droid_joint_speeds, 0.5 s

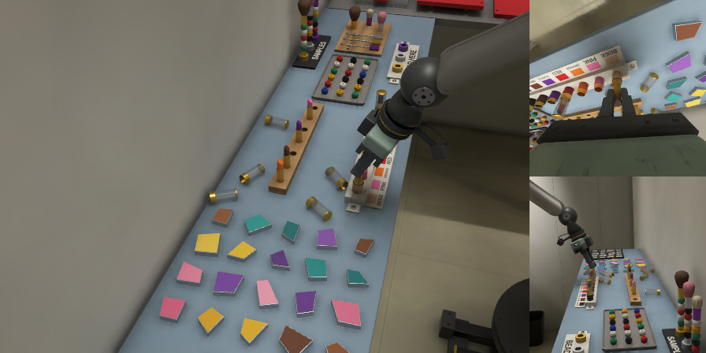R joints -64 49 -49 100 38 29 16, 591 238 75, 39 -10 -91, 26 97 0, 12. Torso joints 495. Base. Camera 500 1000 689, 26 -72 -64, -95 -32 -3

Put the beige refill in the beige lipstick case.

[0.01, 0.01, 0.02, 0.00, 0.01, -0.02, -0.01, 1.00, 0.000, 0.000, 0.000, 0.000]
